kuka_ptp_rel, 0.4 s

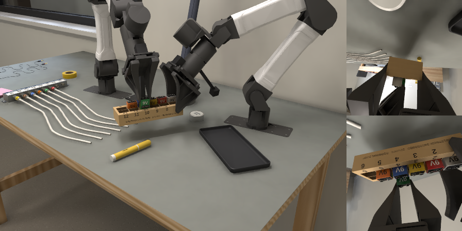R joints 56 3 110 25 91 2, 292 43 117, 39 55 -74, -80 59 1, 25. L joints 64 -33 147 24 110 19, 212 94 76, 58 -41 -70, 60 80 2, 62. Camera 972 535 429, -79 -46 -40, -51 86 0

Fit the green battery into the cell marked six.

R: PTP_REL {A1 -0.11, A2 -0.43, A3 -9.12, A4 9.42, A5 -0.16, A6 -0.25}
R: GRIP(15.0)
L: GRIP(52.3)
